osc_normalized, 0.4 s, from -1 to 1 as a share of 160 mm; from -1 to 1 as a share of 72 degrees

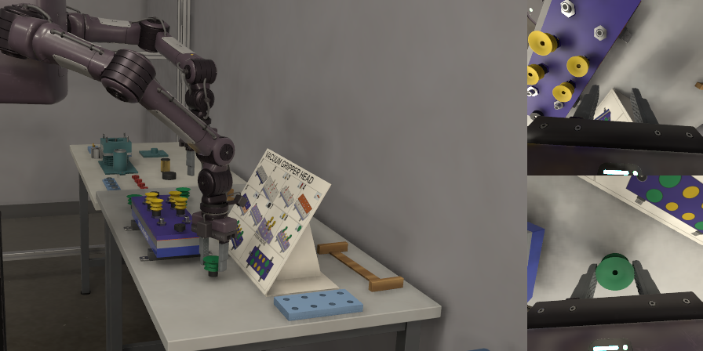R 521 -269 41, 1 0 -100, 68 -74 0, 51. L 496 82 192, 0 0 -100, 74 68 0, 46. Base. Camera 400 -1828 640, 15 96 -23, 99 -14 4

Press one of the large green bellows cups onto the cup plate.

[-0.074, 0.212, 0.384, 0.001, 0.001, 0.000, 0.29, 0.000, 0.000, 0.000, 0.000, 0.000, 0.000, 0.15, 0.000, 0.000, 0.000]
